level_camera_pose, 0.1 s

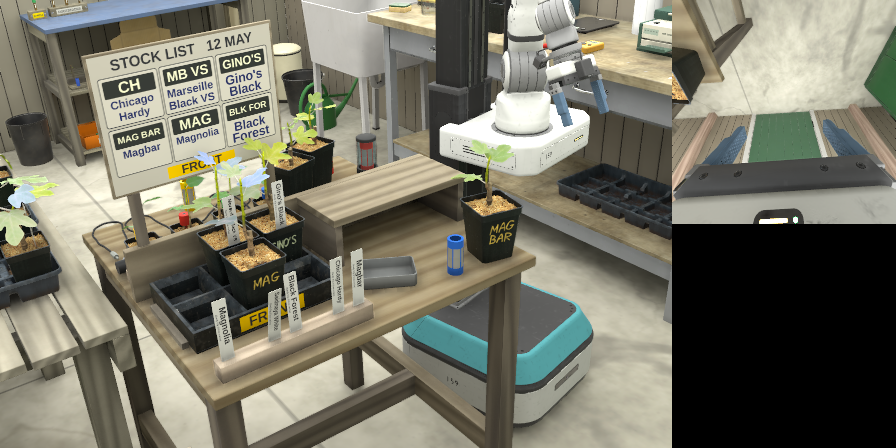R 510 566 1567, 26 89 -37, 82 0 57, 110. Base. Camera 822, -3 45 89, 100 7 0
R628641642526589463582500557110 B500500500

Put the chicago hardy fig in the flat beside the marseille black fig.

B490500504
